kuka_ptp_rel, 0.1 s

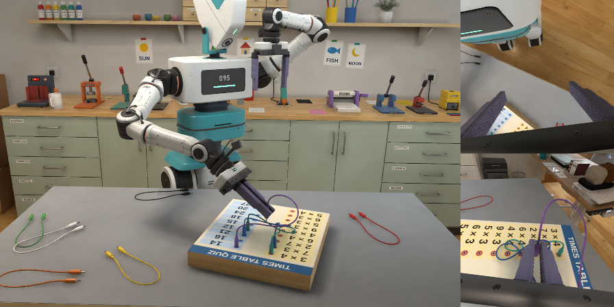R joints 66 42 -75 73 -105 29 -2, 722 -199 137, 70 41 -58, 51 -86 1, 11. L joints 141 38 -93 116 -42 97 -100, 277 128 413, 0 0 -100, 0 100 0, 128. Torso joints 376. Base. Camera 1597 -873 660, -81 50 -30, 53 85 1

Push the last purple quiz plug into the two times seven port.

R: PTP_REL {A1 -0.80, A2 -1.52, A3 0.03, A4 -2.52, A5 1.65, A6 -1.07, A7 -2.62}
R: GRIP(0.2)
